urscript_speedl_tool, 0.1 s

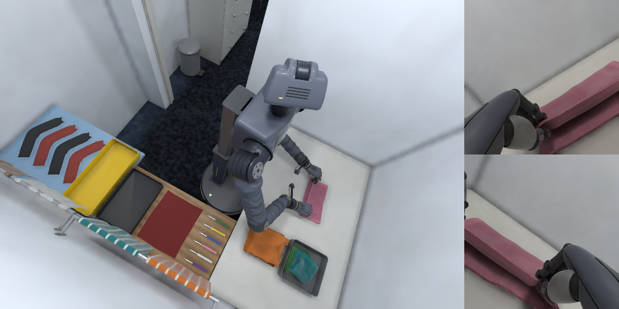R 623 1271 173, 47 88 -5, 84 -47 -29, 0, tips 12 44 124, 22 49 125, 2 53 128, -12 47 122, -27 49 109. L 703 1271 350, 34 87 -35, -78 47 41, 0, tips 14 -39 125, 22 -53 126, 3 -49 126, -13 -47 122, -28 -49 110. Base. Camera 2085, 11 92 38, 99 -12 0

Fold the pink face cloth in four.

speedl(in_tool([0.000, 0.000, 0.000, 0.00, 0.00, 0.00]), a=5) # right
rq_move(255) # right
set_thumb([-0.020, -0.150, 0.120]) # right
set_index([0.018, 0.136, 0.083]) # right
set_middle([-0.016, 0.108, 0.049]) # right
set_ring([-0.010, 0.080, 0.010]) # right
set_little([-0.019, 0.071, 0.010]) # right
speedl(in_tool([0.001, 0.012, -0.007, 0.00, 0.00, 0.00]), a=5) # left
rq_move(255) # left
set_thumb([-0.020, 0.140, 0.130]) # left
set_index([0.018, -0.122, 0.078]) # left
set_middle([-0.005, -0.110, 0.053]) # left
set_ring([-0.010, -0.080, 0.010]) # left
set_little([-0.021, -0.070, 0.010]) # left
set_base([0.000, 0.000, 0.00])
